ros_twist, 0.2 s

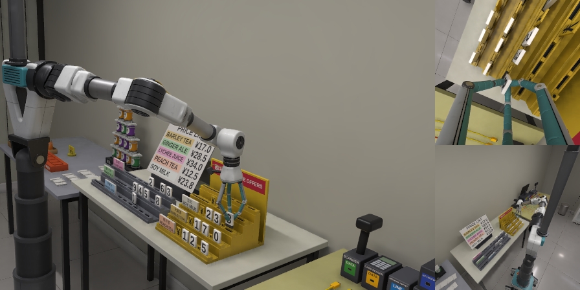R 362 -706 138, 7 -2 -100, 96 -26 7, 3, tips 0 -13 199, 5 3 199, -4 3 199. Base. Camera -898 -1525 774, 79 56 -24, 59 -80 6

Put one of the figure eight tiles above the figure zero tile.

twist: {linear: {x: -0.006, y: 0.000, z: -0.023}, angular: {x: 0.11, y: -0.03, z: -0.05}}
gripper: {position: 0.002}
thumb: {thumb_x: 0.000, thumb_y: 0.000, thumb_z: 0.000}
index: {index_x: 0.000, index_y: 0.000, index_z: 0.000}
middle: {middle_x: 0.000, middle_y: 0.000, middle_z: 0.000}
cmd_vel: {linear: {x: 0.000, y: 0.000}, angular: {z: 0.00}}
